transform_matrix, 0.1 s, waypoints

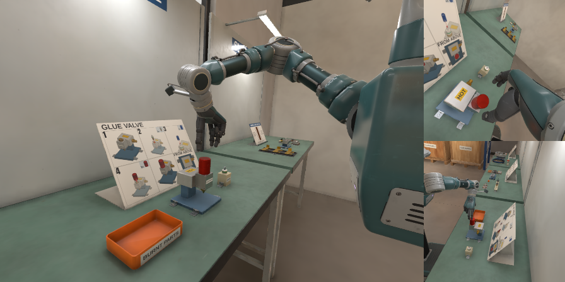R 494 -111 212, 0 1 -100, 2 -100 -1, 75, tips 15 2 125, 24 92 126, 6 92 125, -10 40 66, -22 39 59. Base. Camera 157 412 339, 51 -84 -18, -85 -53 5
matrix: 1.000 0.019 -0.001 0.494 0.019 -1.000 0.007 -0.111 0.000 -0.007 -1.000 0.212; gripper: 0.075; thumb: 0.015 0.002 0.125; index: 0.024 0.092 0.126; middle: 0.006 0.092 0.125; ring: -0.010 0.040 0.066; little: -0.022 0.039 0.059
base: 0.000 0.000 0.000

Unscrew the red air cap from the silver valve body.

matrix: 0.999 0.033 0.000 0.499 0.033 -0.999 0.007 -0.102 0.000 -0.007 -1.000 0.193; gripper: 0.056; thumb: 0.015 0.012 0.125; index: 0.024 0.081 0.126; middle: 0.006 0.079 0.125; little: -0.021 0.039 0.060
